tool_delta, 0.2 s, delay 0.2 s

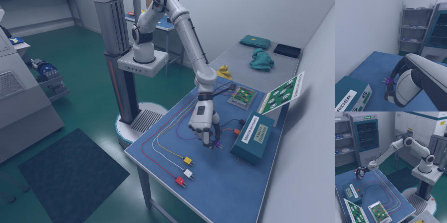R 231 561 381, 46 83 -33, -59 1 -81, 8, tips 25 46 155, 25 86 157, 9 64 91, -15 60 81, -31 59 73. Base. Camera 615, 2 70 71, 100 -3 0

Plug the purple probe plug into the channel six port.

R503440515499500502492t500507497i501494497m500500499r500501499l500500499 B500500500
